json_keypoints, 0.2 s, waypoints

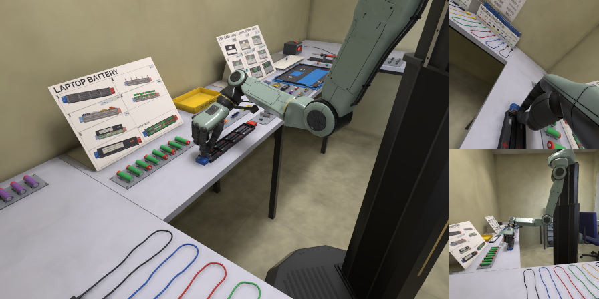R 451 -289 796, 22 7 -97, 81 54 22, 0, tips 20 49 148, 23 63 150, 8 54 76, -14 52 68. Base. Camera 509 555 1334, -13 -84 -54, -99 16 -2
{"arm": {"points": [423.8, -297.3, 912.9, 442.6, -294.8, 794.0, 458.9, -284.1, 798.5], "thumb": [19.5, 48.7, 148.0], "index": [22.9, 63.1, 149.7], "middle": [8.0, 54.1, 76.0], "ring": [-13.6, 52.2, 67.7]}, "base": [0.0, 0.0, 0.000]}

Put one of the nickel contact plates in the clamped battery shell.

{"arm": {"points": [423.6, -297.5, 910.8, 442.5, -295.0, 791.8, 459.1, -284.1, 796.5], "thumb": [21.6, 64.4, 141.9], "index": [25.3, 47.3, 143.2], "middle": [8.0, 53.7, 76.2], "ring": [-13.6, 52.2, 67.8]}, "base": [0.1, 0.0, 0.000]}
